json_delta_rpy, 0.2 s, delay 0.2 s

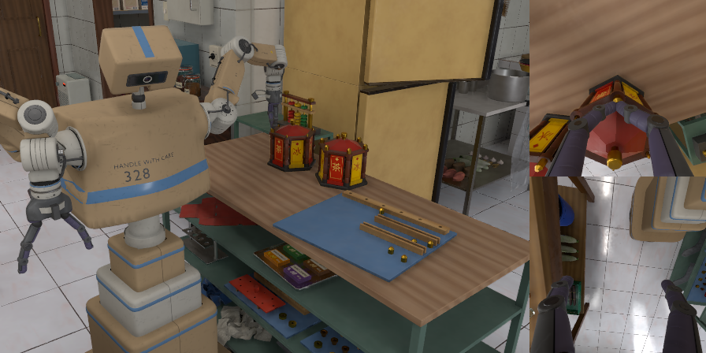R 290 -375 189, 0 0 -100, 0 100 0, 126, tips 0 -74 146, 0 74 147. L -152 699 174, 0 1 -100, -90 44 0, 0, tips 0 5 145, 0 -7 146. Base. Camera 1324 -717 790, -68 63 -38, 68 73 1

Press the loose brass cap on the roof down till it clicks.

{"left": {"position": {"x": -0.3, "y": 0.4, "z": -0.9}}}
